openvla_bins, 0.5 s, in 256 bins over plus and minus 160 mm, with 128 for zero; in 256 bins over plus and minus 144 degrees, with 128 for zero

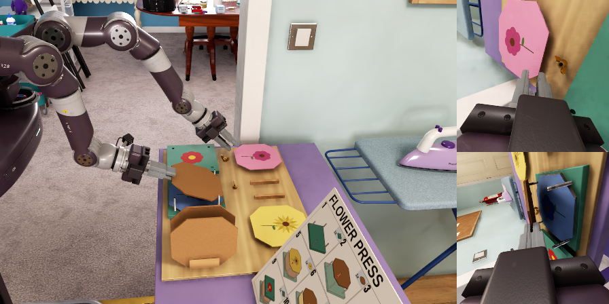R -158 59 1079, 91 28 31, -40 80 45, 3. L 7 -26 1317, 66 58 48, -74 61 28, 17. Base. Camera 739, 4 -84 -54

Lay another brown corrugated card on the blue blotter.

123 155 145 128 128 128 0 128 128 128 128 128 128 45 128 128 128
